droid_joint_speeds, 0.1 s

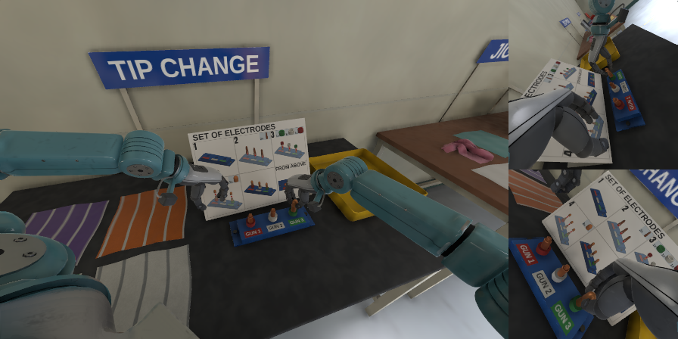R joints 83 -2 -86 63 74 -49 -1, 546 136 91, 4 1 -100, 42 91 2, 10, tips 16 34 124, 22 60 125, 4 59 125. L joints 57 98 -58 142 65 -49 38, 372 319 158, 0 0 -100, -95 31 0, 40, tips 15 -20 124, 21 -74 125, 4 -74 125. Torso joints 296. Base. Head 31 39. Camera 145 45 543, 66 41 -63, 52 -85 0

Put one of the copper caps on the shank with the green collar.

[0.00, 0.00, 0.00, 0.00, 0.00, 0.00, 0.00, 1.00, 0.000, 0.000, 0.000, 0.000, 0.000, 0.000, 0.000, 0.000, 0.000, 0.00, 0.00, 0.00, 0.00, 0.00, 0.00, 0.00, 0.58, 0.000, 0.000, 0.000, 0.000, 0.000, 0.000, 0.000, 0.000, 0.000, 0.000, 0.000, 0.000, 0.00, 0.00, 0.00]
